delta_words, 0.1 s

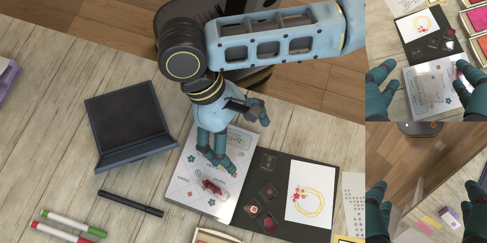R -199 484 580, 0 100 0, 44 0 -90, 112, tips 19 -66 131, 19 66 131, -19 66 131, -19 -66 131. L 104 624 186, 46 82 -34, -60 1 -80, 88, tips 19 52 131, 19 -52 131, -19 -52 131, -19 52 131. Camera 738, 1 94 33, 100 -1 0

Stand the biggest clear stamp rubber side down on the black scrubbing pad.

R right 0 tipaway 0 L down 4 near 1 ccw 1 open 1t500500500i500500500m500500500r500500500
